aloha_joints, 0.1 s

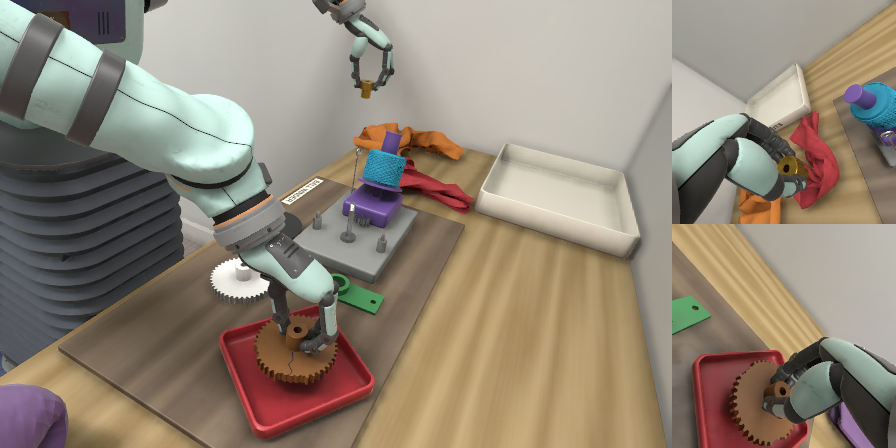R joints 98 51 -104 84 -134 49 -118, 649 -171 824, 0 0 -100, 100 4 0, 14, tips 13 24 105, 19 49 105, 3 52 105. L joints 132 87 -124 127 87 -77 119, 493 300 972, 0 0 -100, -90 -43 0, 21, tips 12 -21 105, 18 -53 105, 3 -55 105. Torso joints 192. Base. Camera 791 -440 1141, -34 78 -52, 88 46 11
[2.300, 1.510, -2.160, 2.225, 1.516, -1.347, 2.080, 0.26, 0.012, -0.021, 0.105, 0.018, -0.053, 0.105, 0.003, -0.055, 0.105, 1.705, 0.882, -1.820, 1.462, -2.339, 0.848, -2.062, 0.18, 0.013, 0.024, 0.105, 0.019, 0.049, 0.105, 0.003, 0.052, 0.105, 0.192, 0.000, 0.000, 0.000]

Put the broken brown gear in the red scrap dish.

[2.301, 1.510, -2.160, 2.224, 1.517, -1.348, 2.079, 0.08, 0.014, -0.036, 0.101, 0.017, -0.045, 0.102, 0.003, -0.050, 0.104, 1.680, 0.864, -1.819, 1.440, -2.359, 0.833, -2.045, 0.00, 0.015, 0.038, 0.100, 0.017, 0.040, 0.102, 0.004, 0.047, 0.103, 0.192, 0.000, 0.000, 0.000]
